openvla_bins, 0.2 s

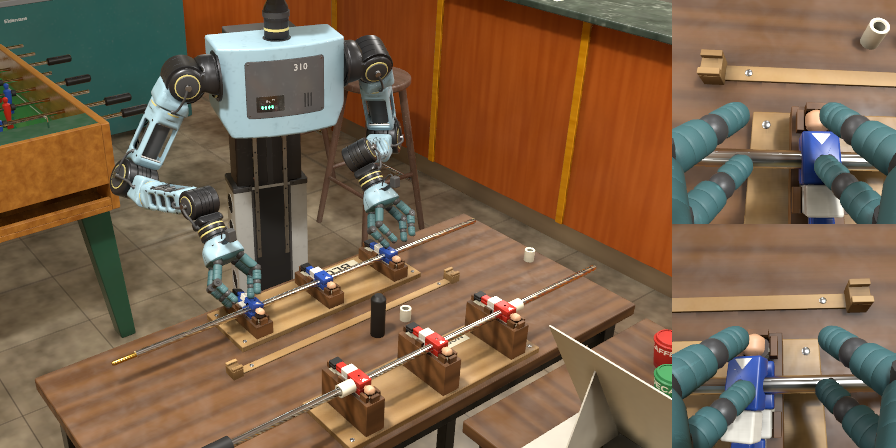R -198 150 1779, 43 89 -17, -80 30 -51, 39, tips 19 -28 131, 19 28 131, -19 28 131, -19 -26 130. L 148 31 2009, 41 90 -17, -79 26 -56, 40, tips 19 28 131, 19 -28 131, -19 -28 131, -19 28 131. Base. Camera 1922, 0 -88 -48

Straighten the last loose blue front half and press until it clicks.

128 130 128 128 128 128 89 128 128 128 128 128 128 128 128 128 128 127 129 128 128 128 128 128 128 90 128 128 128 128 128 128 128 128 128 128 128 128 128 128 128
